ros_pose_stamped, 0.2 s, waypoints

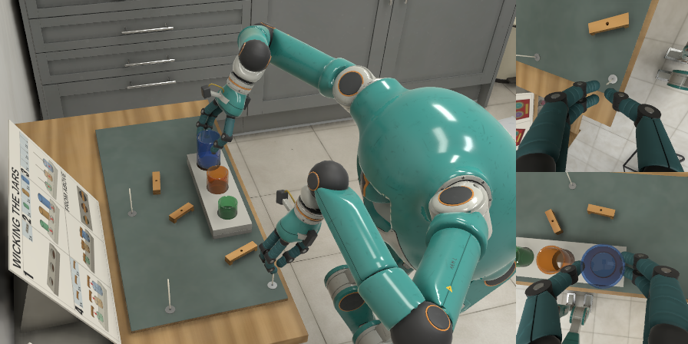R 472 -249 111, 47 6 -88, 12 -99 0, 50, tips 0 -34 145, 12 33 147, -12 34 146. L 441 155 92, 30 -13 -94, -94 -20 -27, 6, tips 0 12 145, 12 -11 146, -12 -11 146. Camera 783 960 1040, -26 -73 -64, -95 31 4
right_pose: {position: {x: 0.4721, y: -0.2488, z: 0.1108}, orientation: {x: -0.968, y: -0.058, z: -0.243, w: 0.015}}
right_gripper: {position: 0.0501}
right_thumb: {thumb_x: 0.0000, thumb_y: -0.0338, thumb_z: 0.1454}
right_index: {index_x: 0.0115, index_y: 0.0331, index_z: 0.1466}
right_middle: {middle_x: -0.0115, middle_y: 0.0337, middle_z: 0.1463}
left_pose: {position: {x: 0.4407, y: 0.1547, z: 0.0923}, orientation: {x: -0.757, y: 0.631, z: -0.160, w: 0.048}}
left_gripper: {position: 0.0063}
left_thumb: {thumb_x: 0.0000, thumb_y: 0.0122, thumb_z: 0.1450}
left_index: {index_x: 0.0115, index_y: -0.0112, index_z: 0.1464}
left_middle: {middle_x: -0.0115, middle_y: -0.0113, middle_z: 0.1464}

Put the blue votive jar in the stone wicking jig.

right_pose: {position: {x: 0.4721, y: -0.2488, z: 0.1068}, orientation: {x: -0.968, y: -0.058, z: -0.243, w: 0.016}}
right_gripper: {position: 0.0353}
right_thumb: {thumb_x: 0.0000, thumb_y: -0.0220, thumb_z: 0.1433}
right_index: {index_x: 0.0115, index_y: 0.0244, index_z: 0.1449}
right_middle: {middle_x: -0.0115, middle_y: 0.0249, middle_z: 0.1445}
left_pose: {position: {x: 0.4406, y: 0.1548, z: 0.0923}, orientation: {x: -0.758, y: 0.631, z: -0.160, w: 0.049}}
left_gripper: {position: 0.0068}
left_thumb: {thumb_x: 0.0000, thumb_y: 0.0124, thumb_z: 0.1451}
left_index: {index_x: 0.0115, index_y: -0.0115, index_z: 0.1465}
left_middle: {middle_x: -0.0115, middle_y: -0.0117, middle_z: 0.1465}
